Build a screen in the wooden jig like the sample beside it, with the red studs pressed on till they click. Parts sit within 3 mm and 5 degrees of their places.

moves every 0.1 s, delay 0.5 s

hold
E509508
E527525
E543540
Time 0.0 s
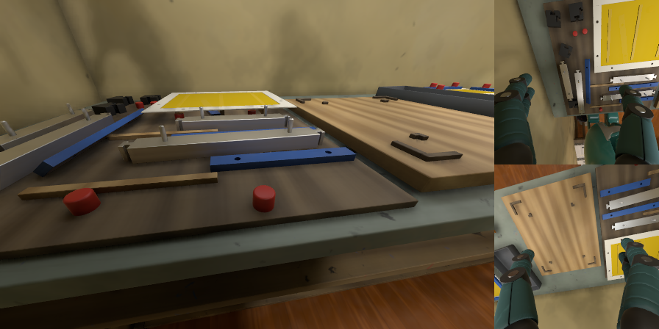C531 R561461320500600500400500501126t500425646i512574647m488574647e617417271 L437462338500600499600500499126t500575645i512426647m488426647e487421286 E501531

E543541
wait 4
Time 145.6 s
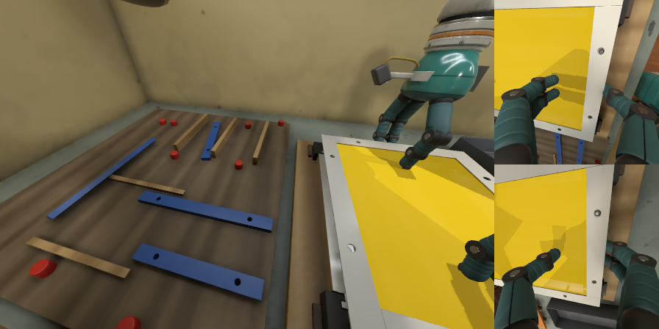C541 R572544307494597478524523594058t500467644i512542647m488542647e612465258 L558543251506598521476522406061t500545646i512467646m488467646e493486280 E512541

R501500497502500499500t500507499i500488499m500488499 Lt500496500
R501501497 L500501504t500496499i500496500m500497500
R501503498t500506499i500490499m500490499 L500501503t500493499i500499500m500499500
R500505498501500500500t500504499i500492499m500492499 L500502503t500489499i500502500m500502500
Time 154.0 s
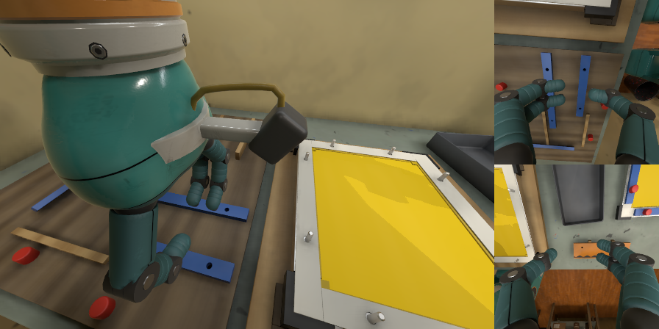C541 R623511262500600499598500481060t500461645i512538646m488538646e638439190 L493539270501600502477502403031t500525630i512477631m488477631e422486294 E512541

B490462495
B490463496
B490465496
B490467496
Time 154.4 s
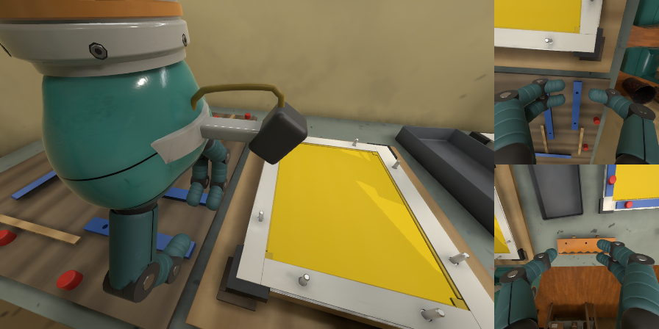C541 R623511262500600499598500481060t500461645i512538646m488538646e638439190 L493539270501600502477502403031t500525630i512477631m488477631e422486294 E512541

B491469496
B492472496
B494475497
B495479497
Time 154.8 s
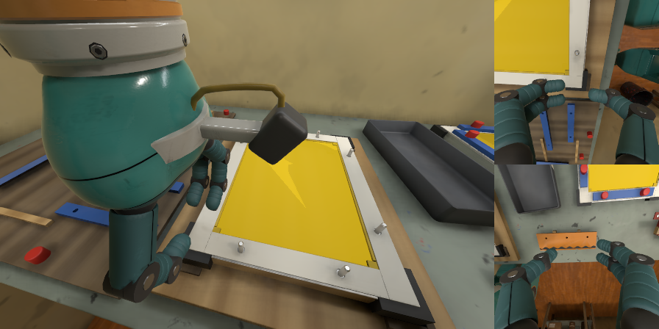C541 R623511262500600499598500481060t500461645i512538646m488538646e637439190 L493539270501600502477502403031t500525630i512477631m488477631e422486294 E512541

B495483498
B496488498
B498493499
hold
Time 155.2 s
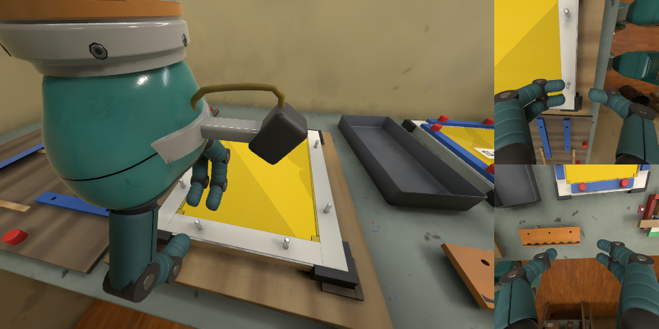C541 R623511262500600499598500481060t500461645i512538646m488538646e637439190 L493539270501600502477502403031t500525630i512477631m488477631e422486294 E512541

hold
hold
hold
hold
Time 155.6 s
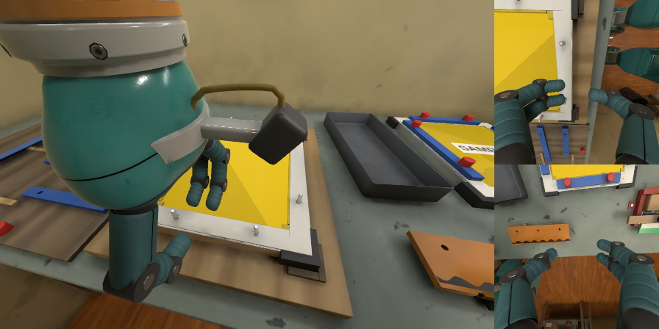C541 R623511262500600499598500481060t500461645i512538646m488538646e637439190 L493539270501600502477502403031t500525630i512477631m488477631e422486294 E512541

hold
hold
L499500501
L497500503
